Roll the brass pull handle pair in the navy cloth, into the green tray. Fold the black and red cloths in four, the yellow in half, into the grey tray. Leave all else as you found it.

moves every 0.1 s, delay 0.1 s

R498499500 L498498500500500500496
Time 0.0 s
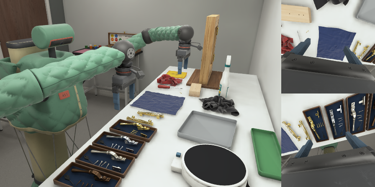C523 R483594451500600500455500411110e389559369 L562588551500600500455500411110e511551666

L494499495
L486501487500499500488
L476504478500498500500
R499499499 L467507470500497500492e507492480
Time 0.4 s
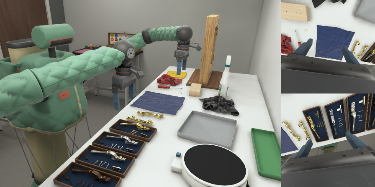C523 R483594451500600500455500411110e389559369 L557589546500600500456500410098e512551663

L464511467500497500500e508491477
L463514466500497500492e510493475
L465516468500497500500e511495475
L466518469500497500492e511496474
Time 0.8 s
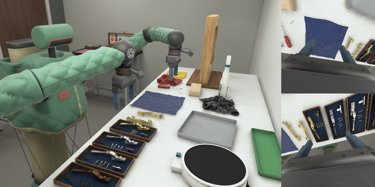C523 R483594451500600500455500411110e389559369 L543595533500600500461500408082e514547656

L467521471500497500500e510496473
L469522472500498500492
L470523473500498500500
L472524474499498500492
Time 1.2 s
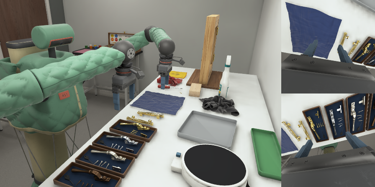C523 R483594450500600500455500411110e389559369 L530605521500600501464501407066e518545646

L473526476499498500500e510500472
L474526477500498500492
L474529478500498500500
L477534480499498500496
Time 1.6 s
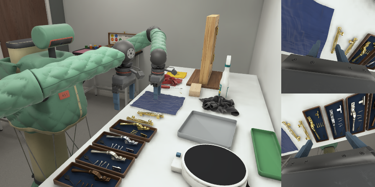C523 R483594450500600500455500411110e389559369 L520617510500600501467501406050e521545635

L482533484
L486526489500499500500e509508478
R499498501 L491516494e506505485
L496505498e504505492
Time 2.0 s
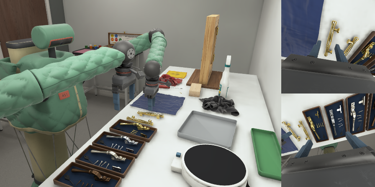C523 R483594450500600500455500411110e389559369 L514629505500600501468501405046e524547628

Le503505496
hold
L499499501
hold
hold
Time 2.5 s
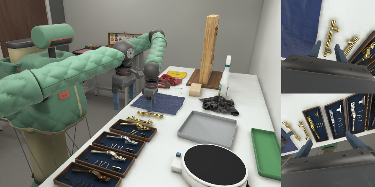C523 R483594450500600500455500411110e389559369 L513629505500600500468501405046e524548628

L499498501
hold
L499498501
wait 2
L499503501500500500497
L499508501500500501496
L500511501
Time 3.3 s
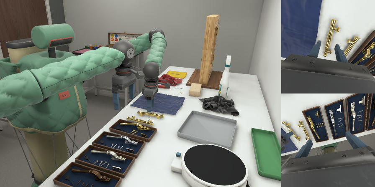C523 R483594450500600500455500411110e389559369 L513630505500600501468501405042e525549628

L500511500499500500500
L500510500e503505494
L499510501
hold
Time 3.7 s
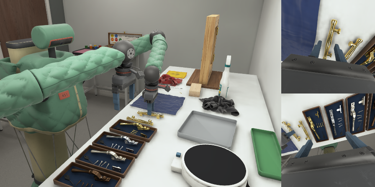C523 R483594450500600500455500411110e389559369 L514635505500600500468500405042e526550627

L499502501500500500497
L499499501500500500497
L499499501500500500497
hold
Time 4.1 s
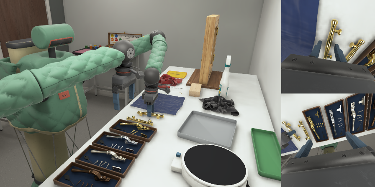C523 R483594450500600500455500411110e389559369 L513636505500600500468500405039e526550627

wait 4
L500500501
L500501501
L499501500
L499501500
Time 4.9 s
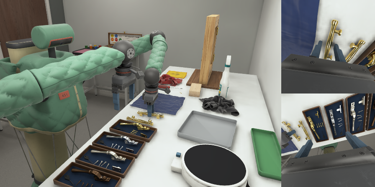C523 R483594450500600500455500411110e389559369 L514637505500600500468500405039e526551627

L499501501
L500501501
L499501501
L499501501
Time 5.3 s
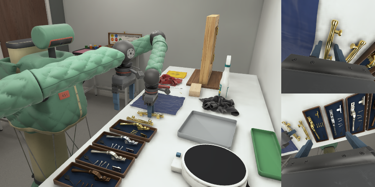C523 R483594450500600500455500411110e389559369 L514638505500600500468500405039e526551627

L499501501
L499501500
L499502500
L499499501
hold
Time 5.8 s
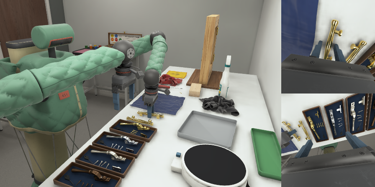C523 R483594450500600500455500411110e389559369 L514638505500600500468500405039e526552627

hold
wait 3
L500498500500500500491
L500498500500500500481
L499498501
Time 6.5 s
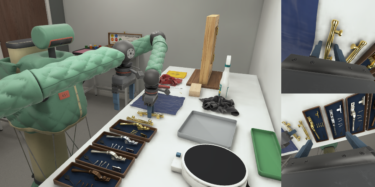C523 R483594450500600500455500411110e389559369 L514638505500600500468500405039e526552627

L499498501
hold
L499498501500500500490
L499498501
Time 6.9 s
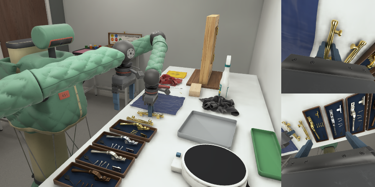C523 R483594450500600500455500411110e389559369 L514638505500600500468500405017e526552627

L499498501500500500491
L500497501500500500491
L500497500500500500491
L499497500
hold
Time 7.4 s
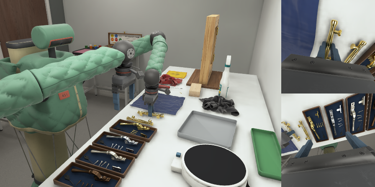C523 R483594450500600500455500411110e389559369 L514638505500600500468500405017e526552627

L499498501
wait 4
L500497501
hold
hold
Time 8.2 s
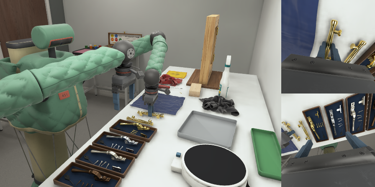C523 R483594450500600500455500411110e389559369 L514637505500600500468500405017e526552627

hold
R499500502500500500495 L500489502
R500500503500500500487 L501480503499501500500
R501502504 L503476506499504500500
R501503506500500500489 L504479508500506500500
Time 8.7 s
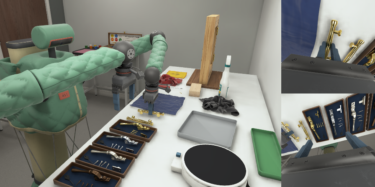C523 R483595451500600500455500411097e390559369 L514633506500600499467499406017e525550630

R502504508 L505484510500507500500
R503505509500500500494 L506490510500509499500e499502508
R503506510 L507494511500511499500e500505508
R503507510500500500495 L507495511500512500500e500506508
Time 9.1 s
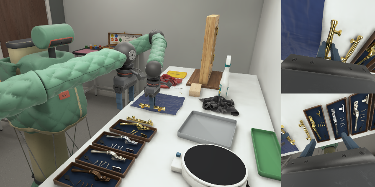C523 R485597454499600500455500411085e393560370 L517628509500600500456500410017e524550634

R504507511 L508495512500514500500e501508510
R505508512500500499496 L509495513500515500500e501509510
R505508513 L509495513500516500500e501509510
R504509514500500500495 L508496514500516500500e500510510
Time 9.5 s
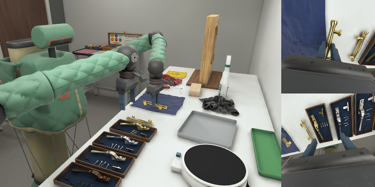C523 R487601459500600500455500411076e397560372 L521626515500600499437499423017e523553640

R504508514 L508496513500517500500e500510510
R505508514500499500496 L509496513500517500500e500510510
R505508513 L510496513500517500500e500509509
R505509513500500499496 L509497513500517500500
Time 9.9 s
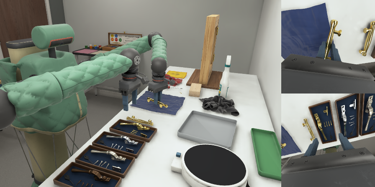C523 R489605464500600500456500410067e402561374 L525626520500600499422499438017e522556646

R504509513 L509497514500518500500
R504509513500500500496 L508497513500517500500
R504509513 L508498513500517500500
R505508512500499500496 L509498513500516499500
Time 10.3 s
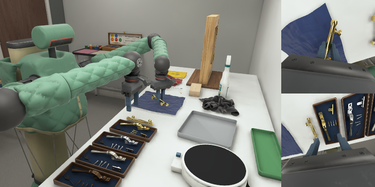C523 R491609469500600500456500410059e408562376 L529625525499600499409499459017e521560652

R504507511e513502506 L509498513500516499500e499506507
R504507512500500499497 L509497513500517500500e499507508
R504506513 L509498514500518500500e499508508
R505506514500500500496 L510499516500518500500e498509510
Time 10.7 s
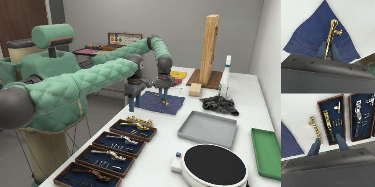C523 R494613475500600499456500410052e413561379 L533626532499600499401499486017e520563658

R505506514 L511499517501519500500
R505506514501500500497 L511499516501519500500
R505506513 L511499515500519499500
R504507513500499500496 L510500515500518499500
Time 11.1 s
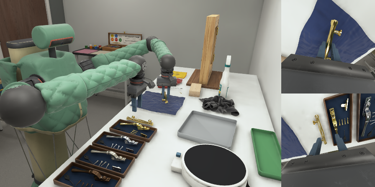C523 R496616480500600500456500410045e418562382 L538626538499600500401499510017e518567663

R503508512 L509501514500516500500
R503509511500500500497 L508501513500515500500
R503510508 L506502510500512500500e499505504
R502512506500500499496 L504503507500509500500e500503501
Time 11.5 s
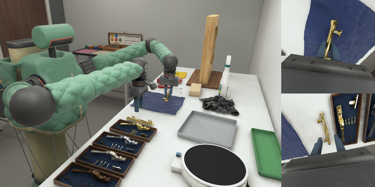C523 R498620486500600500457500410038e423564385 L542628544499600500406499534017e516570668

R500515503 L502505504500505500500
R499518502 L500508502500503500500
R499520500e506511501 L499512500
R499519500 L499514500
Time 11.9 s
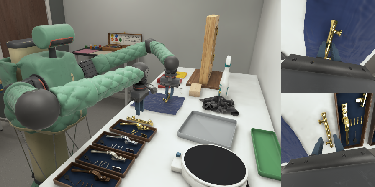C523 R499627487500600500457500410034e425567385 L543631546499600500408499539017e516572669

R499510500 L499509500
hold
L498497499
hold
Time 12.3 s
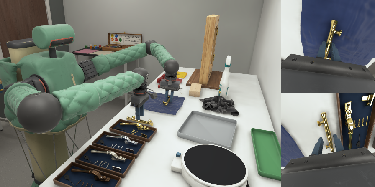C523 R499631487500600500457500410034e425568385 L543635546499600500408499539017e516573669

hold
hold
L499498499
R498498499
hold
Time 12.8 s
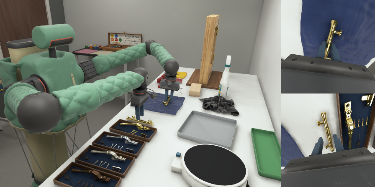C523 R499631487500600500457500410034e425568385 L543635545499600500408499539017e516573669

L498497499
hold
hold
R499502500 L499498498
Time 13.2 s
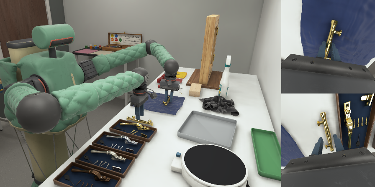C523 R499631487500600500457500410034e425568385 L543635545499600500408499539017e516573669

R499505500500500500497 L498499497500500499500
R499507499 L497500496
R499507499501500500500 L497500497
R499507499 L497499497
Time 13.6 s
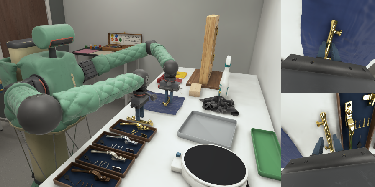C523 R499634487500600500457500410031e425570384 L543636544500600500408500539017e517573668

R499506499 L498499497501500499500
R499503500500500500500
hold
hold
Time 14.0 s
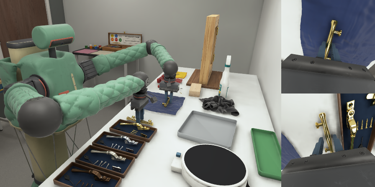C523 R499636487500600500457500410031e426571384 L543636543501600501408500539017e518572667

L498497500
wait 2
L499498500
R499500499 L499499500
R499501499 L499500500
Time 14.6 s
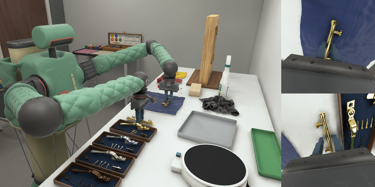C523 R499636487500600500457500410031e426572384 L542636543501600500408500539017e518573667

R498501500 L498500499
R498501500 L498500499
L499500500
R499500499
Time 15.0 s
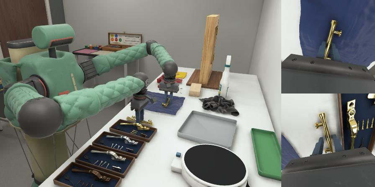C523 R499637486500600500457500410031e426572384 L542637543501600500408500539017e518573667

L499498500
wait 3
L499498500
L499499500
hold
L499498500
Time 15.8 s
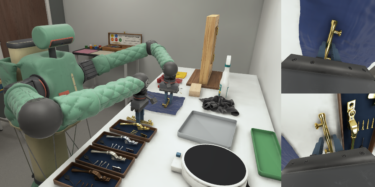C523 R499637486500600500457500410031e426572384 L543638543501600500408500539017e518573667

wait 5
R499499500500500500490 L498498499
hold
hold
hold
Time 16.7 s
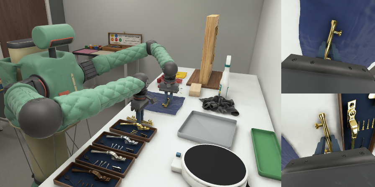C523 R499637486500600500457500410021e426572384 L542638543501600500408500539017e518573667

R498498499500500500489 L499498500500500500510
L499498500500500500506
hold
R499498500
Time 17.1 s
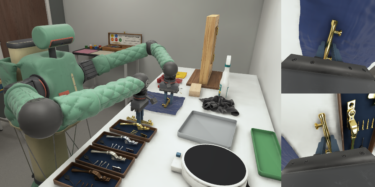C523 R499637486500600500457500410017e426572384 L542638543501600500408500539023e518573667

hold
hold
L498499500500500500511
hold
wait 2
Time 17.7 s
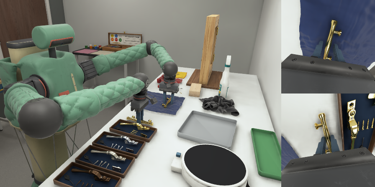C523 R499637486500600500457500410017e426572384 L542638543500600500408500539034e518573667

L499498499
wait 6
R498497500
hold
hold
hold
R500492500 L499490500
R501485502500501499500 L499480501500499500500
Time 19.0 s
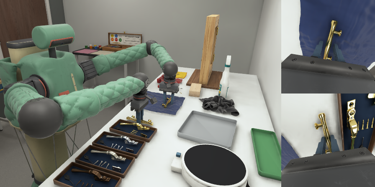C523 R499636486500600500457500410017e426572384 L543636543500600500408500539034e518573667

R501479504 L499472501500497500500
R502477505500502499500 L500471502500495500500
R504482506500504500500 L502476504500494500500
R504489508500505500500 L503483506500492500500e498494501
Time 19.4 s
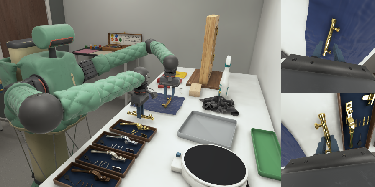C523 R500629488501600500454500411017e427568386 L543626544500600500406500533034e516570668

R505494511500506500500 L506488508500490500500
R506493512500508500500 L508488509500488500500
R506494513500511500500 L509489511500487500500
R506494514500512499500e513493513 L510490512500485500500
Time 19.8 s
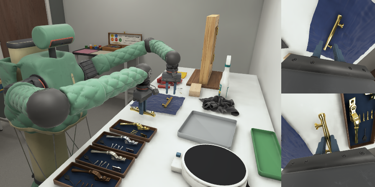C523 R503627493500600500444500417017e431566390 L547622549500600500402500518034e514569671

R507495515500513499500 L512491514500484500500
R508494516500514500500 L513491515500483500500
R508495516500515500500 L514492515500483500500
R508496517500515500500 L515493514500482500500e498499503
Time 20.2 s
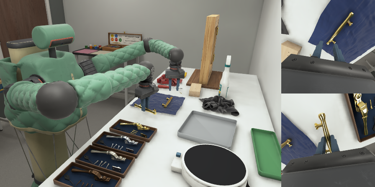C523 R507626500500600500428500430017e436562396 L552619555500600500400500494034e512570674

R508497517501515499500 L514494514500482499500
R509496518501516499500 L514494515501482499497
R509497518500516500500 L513496514501483500500
R509497518500516500500 L513496512500484500500
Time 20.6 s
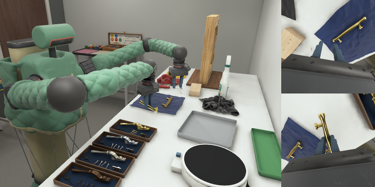C523 R511625508500600500414500448017e442560402 L559617561500600500405500469032e510570677

R509497517500515500500 L512497511500484500500
R508497516500515500500e514496518 L509497509500485500500
R508497516500515499500e514495519 L509497508500485499500e500499499
R509498518500516499500e515497520 L509498509500485499500
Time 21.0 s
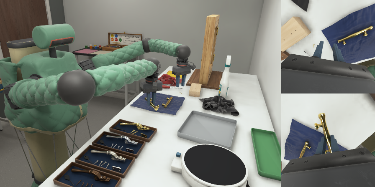C523 R515625515500600499405500468017e447557409 L564617565500600500414500448031e509570679

R509498519500517500500e516498521 L508498509500484500500
R509499519500519500500e516498521 L508500509500483500500
R510498519500520500500e516498522 L509499508500483500500
R510498519500519499500e515498522 L508499508500484500500
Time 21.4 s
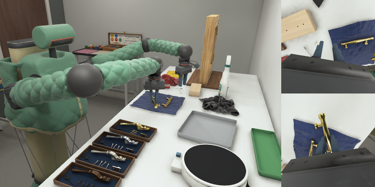C523 R520625524500600499400500498017e452554417 L568617569500600500431500428031e508570680

R510499520501519499500e515499523 L507499507501484500500
R510499520501519499500 L507499507501484499500
R510500519500517500500 L507499506500485499500
R510500518500516500500 L507500505500487500500
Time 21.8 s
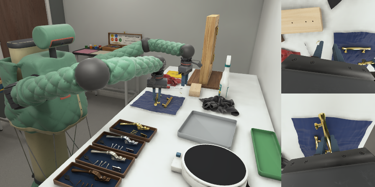C523 R524626531500600500402500521017e456552426 L571618572500600500446500416031e507571681

R510501519500514500500 L507501504500489500500
R510501517500512499500 L506501502500491500500
R509502516500508499500 L505501501500493500500
R509502514500505500500 L505501499500496500500
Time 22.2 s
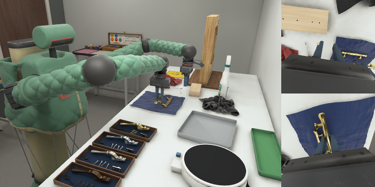C523 R529628539500600499407501538017e461552434 L575619573500600500459500409031e508571681

R507506511 L504503498
R505510507 L502503498
R502507503 L500502499
L499499499
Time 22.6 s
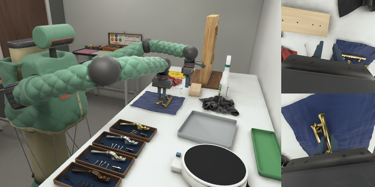C523 R532632542500600499408500539017e464554437 L576621573499600500460500408031e509572680

hold
hold
R498498500
hold
